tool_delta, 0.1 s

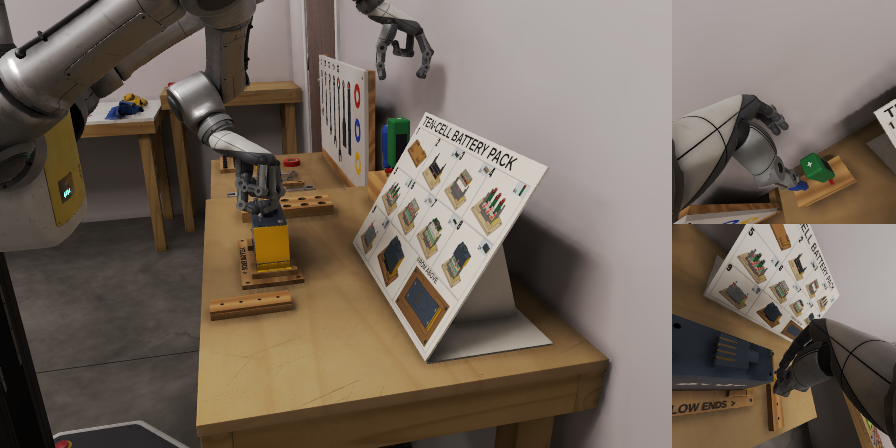R -142 321 884, 3 94 -33, 95 -13 -29, 0, tips 18 43 123, 20 59 125, 7 47 75, -11 44 67. L 140 122 1201, 1 100 3, -98 1 -21, 69, tips 12 -8 134, 26 -93 135, 7 -94 135, -11 -44 71. Base. Camera 448, -1 36 93, 100 2 0

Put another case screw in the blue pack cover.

R502498504t501504499i501496498m500500501r500500500 L500500500500500500501t500501500i500500500r500500500 B500500500
